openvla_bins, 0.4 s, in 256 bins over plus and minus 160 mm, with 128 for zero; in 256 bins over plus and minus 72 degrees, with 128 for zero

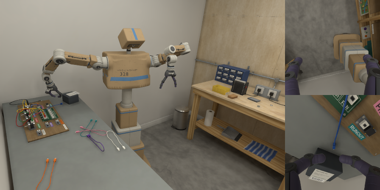R -787 21 1693, 7 74 67, -97 -9 21, 26, tips 0 -22 130, 0 21 131. L 221 -74 1577, -6 92 38, -92 10 -39, 126, tips 0 75 146, 0 -74 147. Base. Camera 814, 6 -92 -38

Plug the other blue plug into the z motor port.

132 151 176 135 132 126 52 128 128 128 128 128 128 128 128 128 128 128 128 255 128 128 128 128 128 128 128 128 128
